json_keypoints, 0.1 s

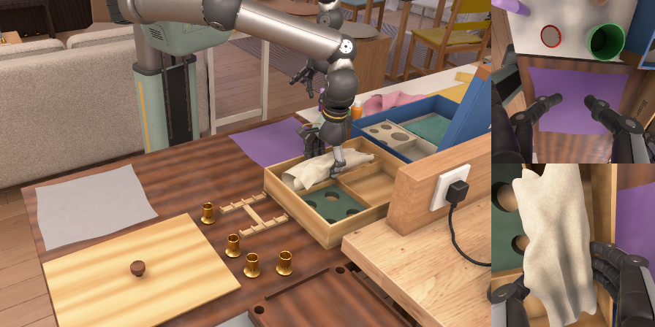R 649 -67 872, -12 4 -99, -94 33 13, 60, tips 0 -46 145, 23 29 147, 0 31 147, -23 33 147. L 452 161 925, -2 -9 -100, 97 -26 0, 30, tips 0 25 144, 23 -102 129, 0 -23 147, -23 -102 129. Base. Camera 1177 -901 1505, -58 60 -55, 72 70 0
{"right": {"points": [664.4, -71.6, 990.6, 686.8, -79.8, 866.4, 612.1, -53.7, 876.9], "thumb": [0.0, -46.2, 144.8], "index": [23.0, 29.3, 146.5], "middle": [0.0, 31.3, 146.6], "ring": [-23.0, 33.5, 146.7]}, "left": {"points": [454.7, 171.4, 1044.6, 476.2, 154.2, 925.1, 427.7, 167.1, 925.1], "thumb": [0.0, 25.0, 144.4], "index": [23.0, -102.4, 129.5], "middle": [0.0, -22.9, 146.6], "ring": [-23.0, -102.5, 129.3]}, "base": [0.0, 0.0, 0.000]}

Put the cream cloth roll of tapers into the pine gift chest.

{"right": {"points": [664.5, -71.1, 985.8, 680.3, -76.9, 862.6, 619.5, -55.7, 870.9], "thumb": [0.0, -18.4, 140.8], "index": [23.0, 15.2, 143.4], "middle": [0.0, 16.5, 143.6], "ring": [-23.0, 18.9, 143.7]}, "left": {"points": [454.6, 171.5, 1044.7, 476.0, 154.2, 925.2, 427.5, 167.1, 925.2], "thumb": [0.0, 25.1, 144.4], "index": [23.0, -102.6, 129.5], "middle": [0.0, -23.1, 146.5], "ring": [-23.0, -102.4, 129.4]}, "base": [0.0, -0.1, 0.000]}
